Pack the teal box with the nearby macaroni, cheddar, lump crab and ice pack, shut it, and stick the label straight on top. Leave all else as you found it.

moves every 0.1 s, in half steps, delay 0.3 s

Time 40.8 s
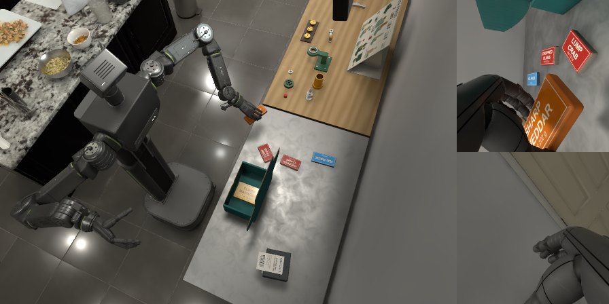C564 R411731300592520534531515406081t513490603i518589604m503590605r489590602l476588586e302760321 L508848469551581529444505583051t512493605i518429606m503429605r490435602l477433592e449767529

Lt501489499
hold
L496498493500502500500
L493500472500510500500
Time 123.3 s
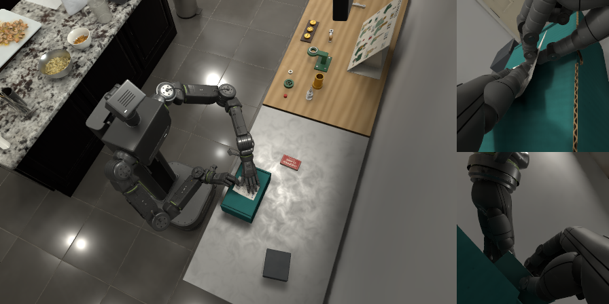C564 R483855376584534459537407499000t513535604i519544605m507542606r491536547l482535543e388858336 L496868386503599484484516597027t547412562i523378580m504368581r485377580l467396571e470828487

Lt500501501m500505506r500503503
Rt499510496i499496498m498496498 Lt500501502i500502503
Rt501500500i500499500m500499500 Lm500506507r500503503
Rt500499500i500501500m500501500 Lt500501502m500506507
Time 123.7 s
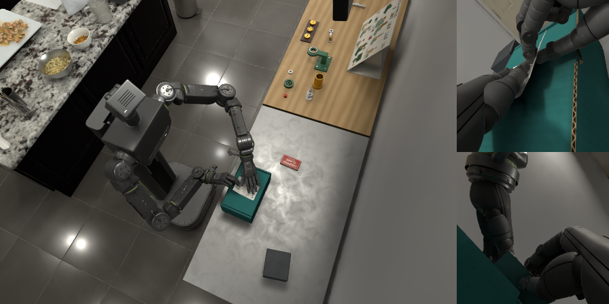C564 R483855376584535459537407499000t513535604i519544605m507542606r491536547l482535543e389858336 L496868386503599484484517597026t547412562i523379580m504368582r485377580l467396571e470828487

Rt500499500i500502500m501502500 Lm500507508
Rt500499500i500503500m500503500 Li499502503r500503504
Rt500498499i500504500m500503499 Lm500508509
Rt499492499i500509500m500512499r500500501l500499503 Lt501500500i499503503r499504504
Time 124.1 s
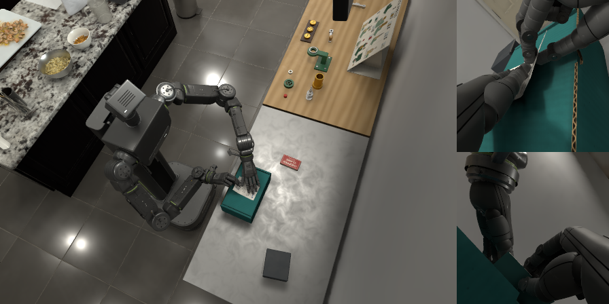C564 R483855376584534459537407499000t514532605i520545605m507542606r491536547l482535543e389858336 L496868386503599484484517597027t546413563i523379581m504369582r485377580l467396571e470828487

Rt499490499m499510499r501497503 Li500502501m500509510
Rt498490499i500505500m499508500r500498505l501498505 Lt501500499i500505504r500504504
Ri500501501r500499503l500499502 Li500501500m500509510
R494498501t497496500r500500502l501498503 Li500501499r500504504
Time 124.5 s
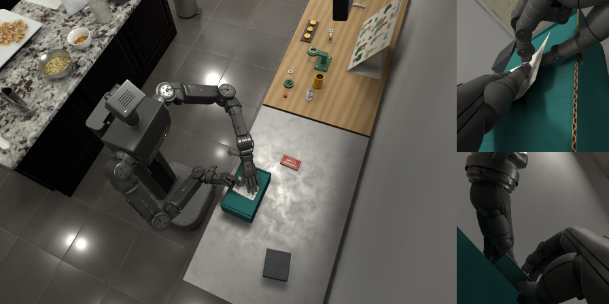C564 R483855376584534459537407499010t514528604i520551605m507549605r491536548l481535544e389858336 L496867386504599483484517597026t547413563i522380582m504369583r485378581l467396571e470828487

R486494504r500500502l501499502e489508504 Li500500499r500503504
R474492511t497498500l501499502e477516509 Li500500499m500508508
R464492517t498500500r500500502e465526516 Li500500498
R452486512498496497500t498502500r500500502l500500501e449528512 Li500500498m499508508r499503503e506492490
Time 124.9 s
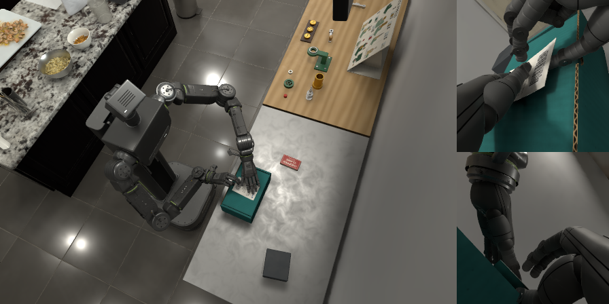C564 R483855376584534459537407499021t514521604i520554605m506554605r492534552l482533548e389858336 L496867386504598483484517597025t547413563i522381583m504370584r485379582l467396571e470828487

R442476497499494494500t499503500e431526501 Li500500497m498509509
R441468484497492490500t500503500e426514486 Li500499496
R446468476497490490500t500504500r500500501e438500474 Lr499502502
R463474480496492493500t501503500 Lm497510509r499502502
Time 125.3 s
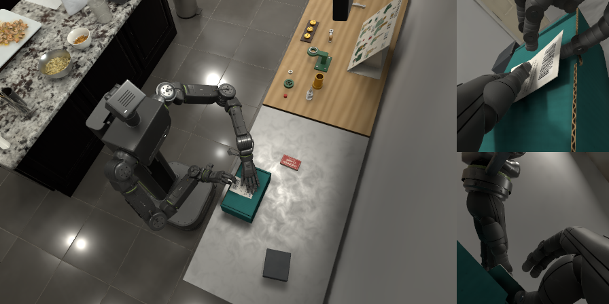C564 R478853378585534460537407499022t511520604i520554606m506554605r492534554l482532549e384862338 L496867386504598483485518597025t547413563i523380583m505370585r485379583l467396571e470828487

R480486486t501503500 Li500498500m497510510
Li500498500m497510510
Li500500502
Li500502503m496510510
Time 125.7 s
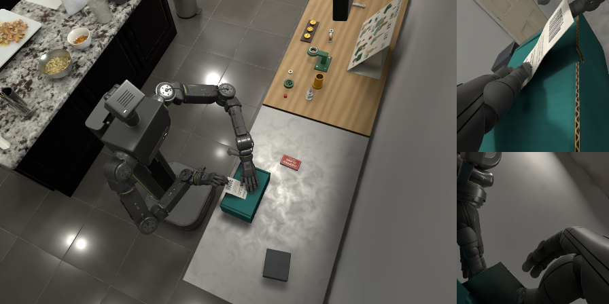C564 R470848375588529464532405503018t512523605i520554606m506554605r492534555l482532550e373863334 L496867386504598483485517597026t547413563i523379579m505371585r485379583l467396571e471828487

Lr499501502
Rt501500500 Li500501501
Lm496511511
R502500499 Lr499504504
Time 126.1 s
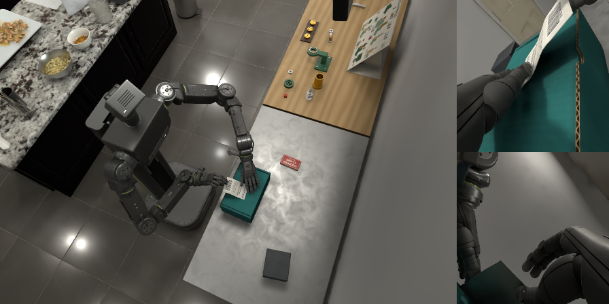C564 R469848374589529464532405503017t512525604i520554606m506554605r492534555l482532550e372862333 L496867386504598483485517597026t547413563i523379581m505370585r486379582l467396571e471828487

R503500501t500499500 Lm495511511r499505504
Rt500499500 Lr499501501
Lr499501500
hold
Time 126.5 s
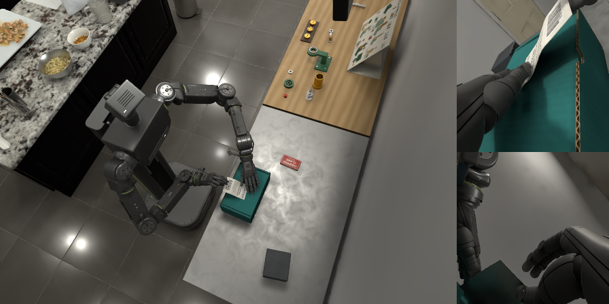C564 R469848374589529464532405503017t513525604i520554606m506554605r492534555l482532550e372862333 L496867386504598483485517597026t547413563i523379581m505371585r485379583l467396571e471828487

Lm495511511
Lm495512511
R499498494499500498500t500496500i500504500m499503500 L499508503r499500501
R489486465499494494500t500489500i500509500m499508501 L495492503
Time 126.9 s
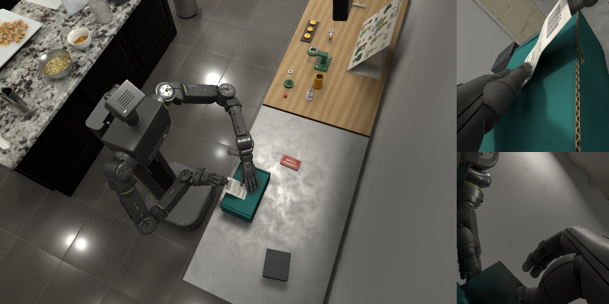C564 R470848375589529464532405503018t513524604i520554606m506554605r492534555l482532550e372862333 L496867386504598483485517597026t547413563i523379581m504370585r485379582l467396571e471828487

R477472434497488488500t500482499i500514500m500513500 L487478505508496502500r500501501
R467460408497482483500t500476498i500517500m500517500 L469478514
R463456399496482481500t501473497i500518500m500518500e436418408 L450486522505496501500r501500499
R460454398496480481500t501473495i500518500m500518500e436408412 L448500526m499508507r501499499
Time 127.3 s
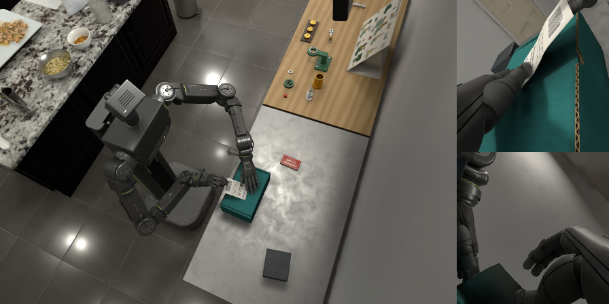C564 R469846370590526466529404504034t513515605i520562606m505562606r492534555l482532550e370860329 L495866386504599484485516597024t547413563i523379581m502373588r484379583l467396571e471827487

R461454400493482481500t503477494i500516499m500517500e438406423 L458510523m502505504
R463456399494482482500t502485494 L476526514m500503502
R466458404494482482500t500493496 L486534508m501502501
R477468430t498498498i500502499 L493532504m503503503
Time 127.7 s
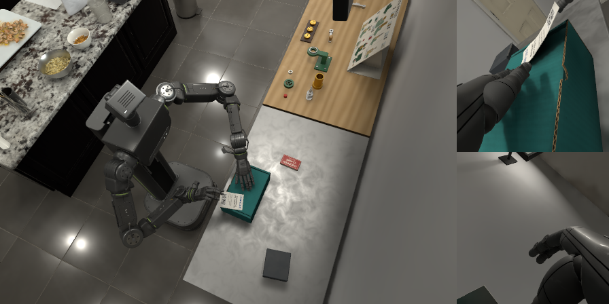C564 R464839356595517475520402508081t514486601i520582606m505581606r492534555l482532550e362850317 L489864389504599485483515597021t547413563i523379581m498379593r485379582l467396571e470826491

Rt500503501 L495520503m505504505
R497494488501498497500t501506503 L495496503m507506507
Rt501508504 L490476503m508506508
Rt500508504 L472472512m509507508
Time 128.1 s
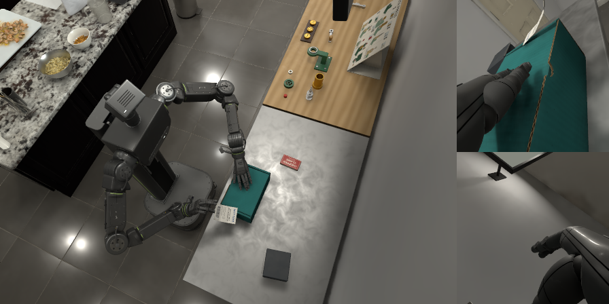C564 R459833341598508484510401513081t514476597i520587605m505589606r492534555l482532550e352835307 L486868390504599484482517597025t547413563i523379581m495371584r485378582l467396571e469828493

Rt498508504 L454480520m507505506
Rt498507503 L452496524m507503503
Rt498505502 L461512521m502496496
Rt498504501 L478528513m499495494
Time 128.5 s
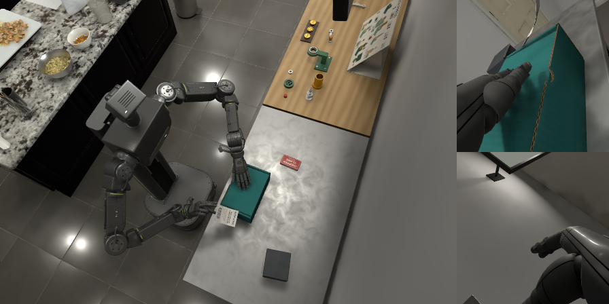C564 R460833340598508484510401512081t514486602i519586605m505589606r492534555l482532550e352834306 L483865391503599486483515597023t547413563i523379581m504377591r485379582l467396571e469827495

L488538507m497495494
Rt499501500 L493532504m498497497
L497518502m499500501
L498494501m499501502
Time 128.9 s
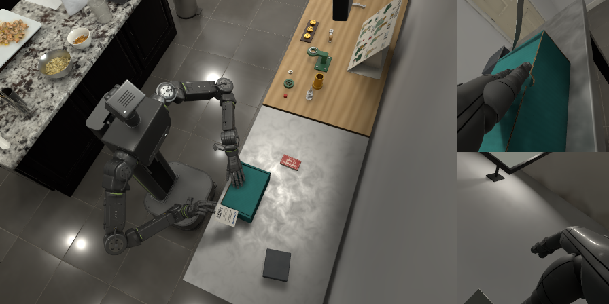C564 R459832341598508484510401512081t512491604i519586605m505589606r492534555l482532550e352834307 L478868394504599486483515597026t547413563i523379581m504370584r485378582l467396571e467829497

Rt501499499 L500470500m500503504r501502503
L499446503505500501500i500502503m500503504
Rt501499499 L501428509504498502500m500502502r500502502
Rt501499499 L503422528503494501500m500499499r500501501e511452519
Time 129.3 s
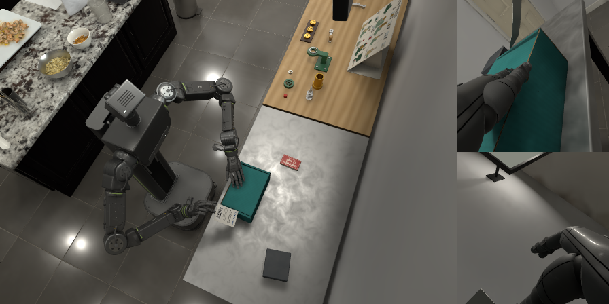C564 R459833341598508484510401512081t512491603i519586605m505589606r492534555l482532550e352834307 L478868394504599485483515597027t547413563i523379580m503369583r485377581l467396571e467829498

Rt500497499 L509422550505490501500i500499499e504450537
Rt500496498 L517426580505486501500i500499498m500499498e490448562
L524428607508480502500m500499498e476444582
L530428633509476504500m500500499
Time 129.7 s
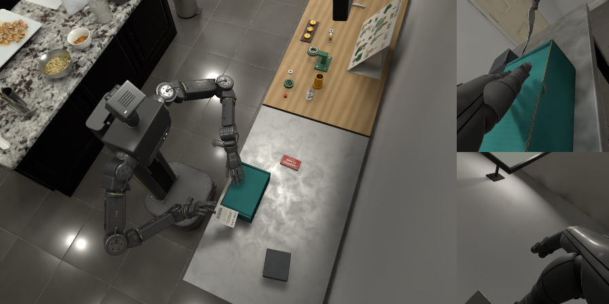C564 R459833340598508484510401512081t513490602i519586605m505589606r492534555l482532550e352834307 L478857396503599487481514597025t547413563i522379582m503371586r485379582l467396571e468825498

L533428650512472505500i500499499m500500501
L531438642512472505500i500499499
L525452620511476503500
L517470576i500498498
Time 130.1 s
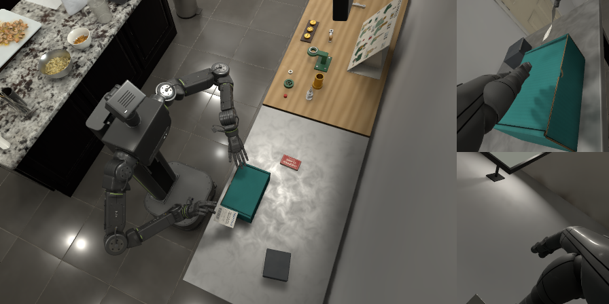C564 R459833340598508484510401512081t513486601i519586605m505589606r492534555l482532550e352834307 L482845414503600491470509595025t547413563i522380583m503370584r485379582l467396571e465816511

L509484539m500500499
hold
Lm501500500
hold
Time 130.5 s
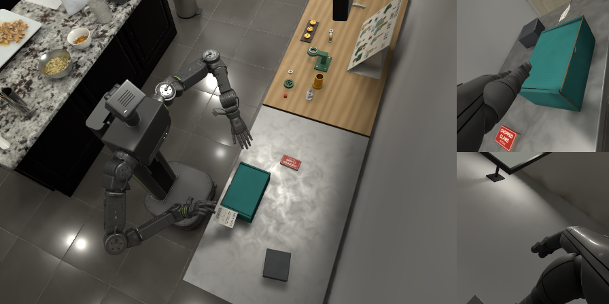C564 R459832341598508484510401512081t513486600i520587605m505589606r492534555l482532550e352834307 L486838433502600497458504591026t547413563i522379581m503371586r485379582l467396571e454806526

Lm500500501
Rt499500500
hold
R496498500 L498500501
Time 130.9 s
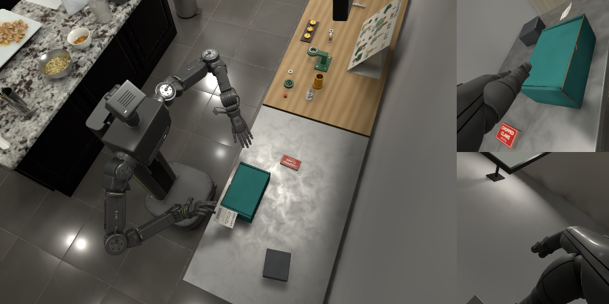C564 R459833341598508484510401512081t513486600i520587605m505589606r492534555l482532550e352834307 L486837433502600497458504591026t547413563i522379581m504371585r485379582l467396571e454806527

hold
hold
R497498502
L498500501
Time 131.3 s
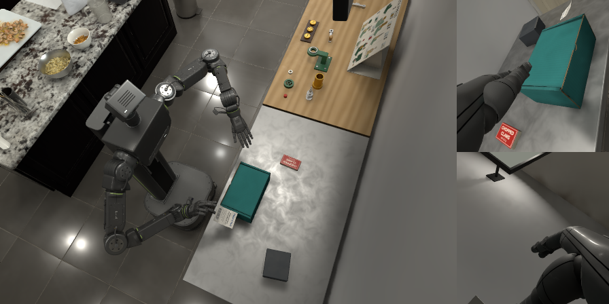C564 R459832341598508484510401512081t512486600i520587605m505589606r492534555l482532550e352834307 L486837434502600497458504591026t547413563i522379581m504371586r485379582l467396571e454806526

hold
Rt501500500
hold
hold
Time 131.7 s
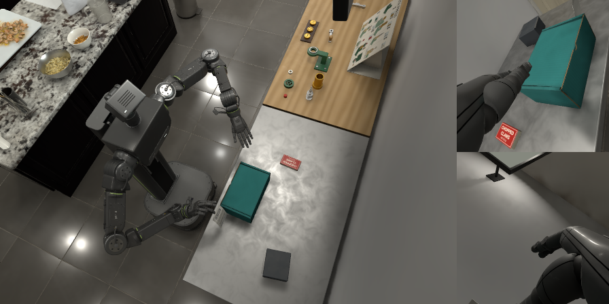C564 R459832341598508484510401512081t512486600i520587605m505589606r492534555l482532550e351834306 L486838434502600497458504591026t547413563i522379581m504371586r485379582l467396571e454806527

hold
hold
hold
hold
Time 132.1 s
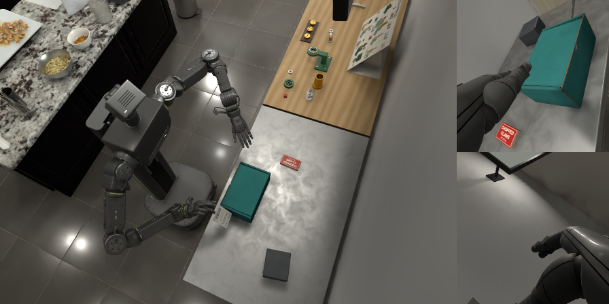C564 R459832341598508484510401512081t513486600i520588605m505589606r492534555l482532550e351834307 L486838434502600497458504591026t547413563i522379581m504371586r485379582l467396571e454806527

hold
hold
hold
hold
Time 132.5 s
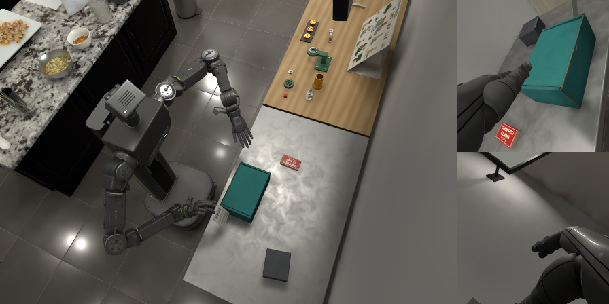C564 R459832341598508484510401512081t513486600i520588605m505589606r492534555l482532550e351834307 L486838434502600497458504591026t547413563i522379581m504371586r485379582l467396571e454806527

Rt499500500
hold
hold
hold
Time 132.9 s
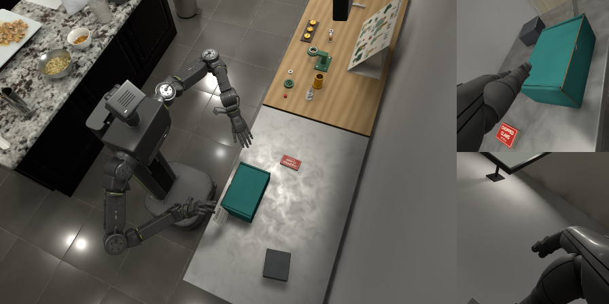C564 R459832341598508484510401512081t513486600i520588605m505589606r492534555l482532550e351834307 L486838434502600497458504591026t547413563i522379581m504371586r485379582l467396571e454806527

hold
R498496501t500502501i500499500 L499500498
R497474499t501510503i500494501m500494500 L503506489498502501500
R496450498t501516504i500489501m500488500 L510514478497504499500
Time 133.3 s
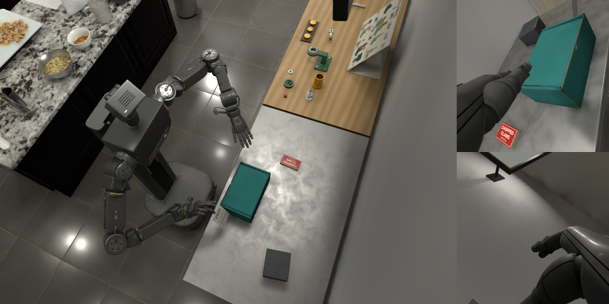C564 R459832341598508484510401512081t512486600i520588605m505589606r492534555l482532550e351834307 L486838434502600497458504591026t547413563i522379581m504371586r485379582l467396571e454806527

R496436498500502500500i501491500 L516522467495504499500
R496434498499502503500t500497501m500489500 L518524464496504498500
R497440499499504503500i500495499m500488500 L518524464495506499500
R496450500499504503500i500492499m500488500 L518524464495506499500
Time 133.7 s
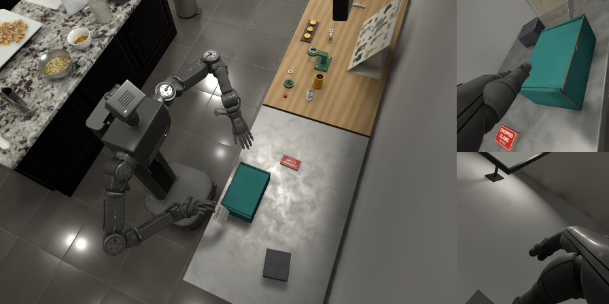C564 R459826340598508484510401512066t513500605i520576607m505580606r492534555l482532550e351831305 L488840431502600496459505591026t547413563i522379581m504371586r485379582l467396571e456808524

R498466504501504502500i500491500m500488500 L516524465495506499500
R504480507502506503500i500490500m500488500 L516524465496506498500
R519492521500506504500i500488500m500492500 L517524462496506498500
R536498537501508506500i500494500m500494500e554540512 L517524462496506498500
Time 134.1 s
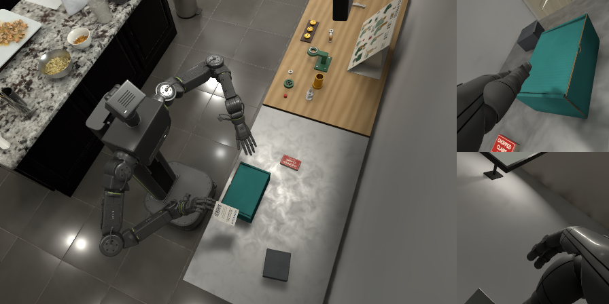C564 R459819340598509482512401512064t513492604i520570605m505568606r492534555l482532550e350828304 L491843425502600493462507592026t547413563i522379581m504371586r485379582l467396571e459811521

R553504554501510509500i500493499m500496499 L518524464495506499500
R564504569501512509500t500508502i500499499 L518524464495506499500
R573506580500512512500t500511502i499498499m500497498r500500498l500501499 L518524464495506499500
R576506585500512512500t500511502i500498500l500501498e621564559 L518524464493506497500
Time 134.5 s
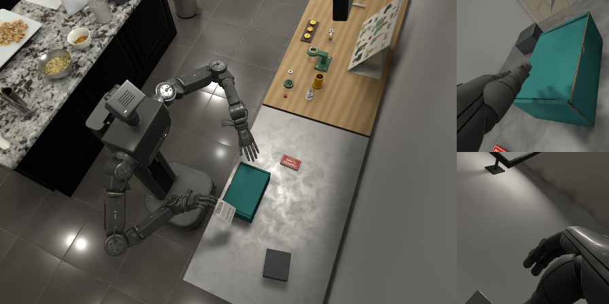C564 R462817344597512478515402511055t513491604i520559606m505557606r492534555l482532550e354831305 L494848419503600491465509593026t547413563i522379581m504371586r485379582l467396571e462814516

R572508585502510511500i500498500r500500498e616552562 L518524464
R564508581501508509500m500499500r500501498 L517524466496504498500
R550510568500508507500t500503500m500498500l501500499 L511516475496504498500
R535514556500506507500t500504500i500498499m500498500r500501498
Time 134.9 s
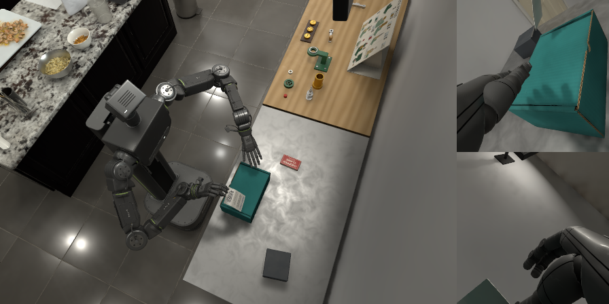C564 R474819356594518471522403509041t513501606i520556605m505554604r492534554l482533548e371843313 L498852412503599488469512594026t547413563i522379581m504371586r485379582l467396571e465818510

R524518544500506504500t500505500m500497500l500500498
R516524539500504504500t500505500i499497500m500497500r500500498
R513530534t500505500i499497500
R513536530501502502500t500506500i499496500m500497499r500500498l500501499e518514527
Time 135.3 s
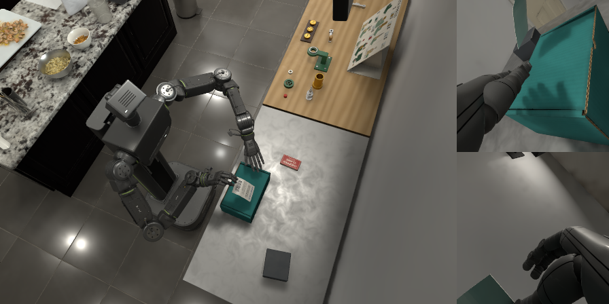C564 R483821367592522467526404508035t513506606i520554604m505552604r492535552l482533547e386849323 L500855409504599486471514595026t547413563i522379581m504371586r485379582l467396571e466820506

R509540523501502502500t500507499i500495499m500496499 Le503492498
R506540518t500508499i500495499m500495499r500501499l500501499
R502528511t500512498i501506501m500507502r500499506l501499505
Rt500511498
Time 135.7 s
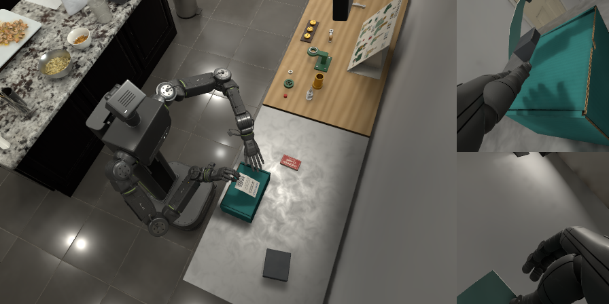C564 R486827373590524465528404507024t513513606i519550604m505548603r492535550l482534545e391853330 L500855409504599486471515595026t547413563i522379581m504371586r485379582l467396571e466820506

Rt500510498
hold
R498500501
Rt500501500
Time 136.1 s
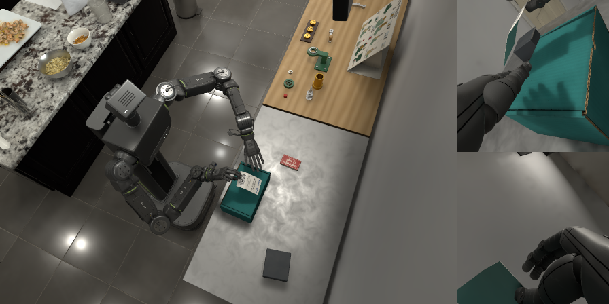C564 R486831375590524464529404507017t513525604i520555605m505554605r492534555l482533550e391854331 L500854409504599486471515595026t547413563i522379581m504371586r485379582l467396571e466819506

Rt499499500
Rt499498501
Rt499497501
Rt500497501
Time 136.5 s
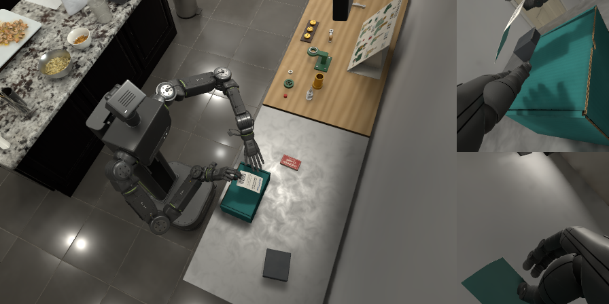C564 R486831375590524465529404507015t513528603i520555605m505555605r492534556l482533550e391854332 L500855409504599486471515595026t547413563i522379581m504371586r485379582l467396571e466819506

Rt500497500
Rt500497500
hold
hold
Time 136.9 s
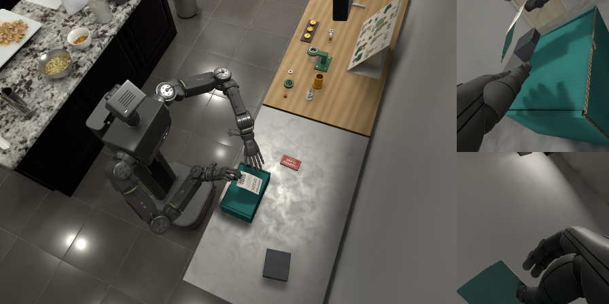C564 R486831375590524465529404507018t512524604i520555605m505555605r492534556l482533550e391854332 L500855409504599486471515595026t547413563i522379581m504371586r485379582l467396571e466819506

Rt501499501
hold
R497500499501502502500
R499506498505506509500t501501500
